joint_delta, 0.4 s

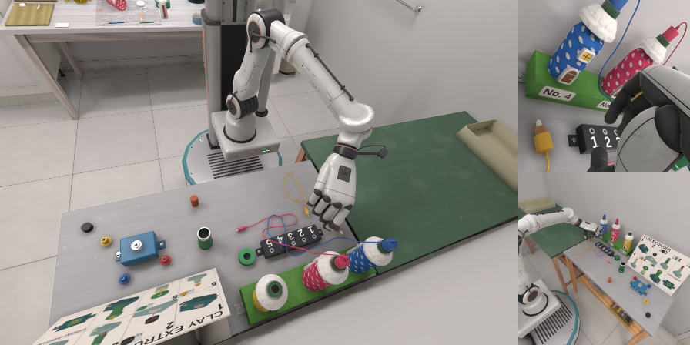R joints -19 7 98 -69 64 57, 679 60 73, 14 -19 -97, 82 -53 23, 23, tips 24 36 155, 24 98 156, 9 62 105, -14 57 94, -30 55 85. Torso joints 154. Base. Camera 860 -307 698, -50 30 -81, 34 93 13

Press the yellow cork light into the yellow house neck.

R506477532580450643500t500500500i500500500m501500500r500500500l500500500 B500500500
